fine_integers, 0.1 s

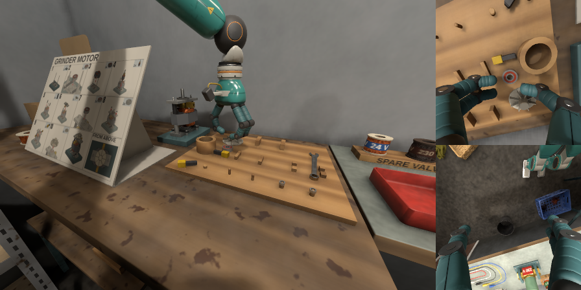R 304 -357 195, 0 0 -100, 0 100 0, 126, tips 0 -75 146, 12 74 147, -12 74 147. L 483 327 53, 0 -1 -100, 5 100 -1, 34, tips 0 26 129, 12 -25 130, -12 -25 130. Base. Head 44 23. Camera 174 65 196, 66 65 -38, 70 -71 0
30413,-35737,19502,-20,31369,7,12610,0,-7489,14559,1151,7365,14673,-1151,7365,14673,48264,32660,5256,794,31382,-99,3396,0,2636,12932,1152,-2479,13038,-1151,-2460,13022,0,0,0,7751,3949

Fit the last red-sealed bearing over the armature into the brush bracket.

30413,-35731,19429,-18,31386,15,12610,0,-7487,14559,1152,7361,14675,-1151,7360,14675,48275,32699,4102,783,31389,-82,3368,0,2636,12913,1152,-2446,13054,-1152,-2410,12987,5,2,-1,7752,3942
